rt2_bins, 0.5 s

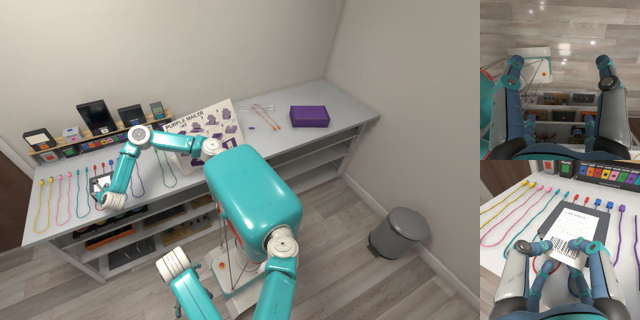R 579 -422 77, 30 -79 -53, -79 9 -60, 36, tips 0 -24 123, 25 0 123, 0 25 123, -25 0 123. L 366 196 166, -1 1 -100, 73 68 0, 126, tips 0 73 123, 73 0 123, 0 -73 124, -73 0 123. Base. Camera 319 449 973, -34 -60 -73, -87 50 0

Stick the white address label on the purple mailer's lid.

0 128 128 128 128 128 128 217 128 136 129 119 128 128 128 120 128 136 128 128 128 128 128 128 128 128 0 128 128 128 128 128 128 128 128 128 128 128 128 128 128 128
